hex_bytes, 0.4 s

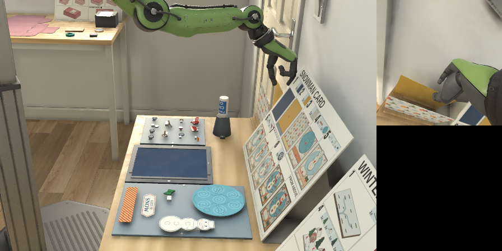R 297 470 1251, 5 100 -2, 99 -6 -14, 15, tips 15 25 124, 15 68 125, 6 44 74, -10 40 66. Base. Camera 645, 1 45 89, 100 -2 0

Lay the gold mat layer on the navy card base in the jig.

80980194A80481D7E7D68800800800800800800800800800800800800800800800
